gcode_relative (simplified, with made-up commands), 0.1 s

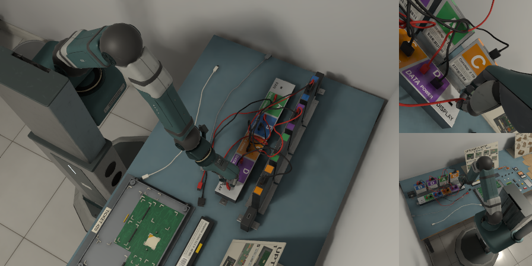R 23 -525 75, -14 -8 -99, 9 -99 7, 0, tips 14 38 124, 16 57 125, 7 46 63. Base. Camera -406 -781 1431, 35 28 -89, 49 -87 -7

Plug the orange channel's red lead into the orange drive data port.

G91 G1 X0.0 Y0.0 Z0.0 A-0.2 B0.5 C0.8 S0.0
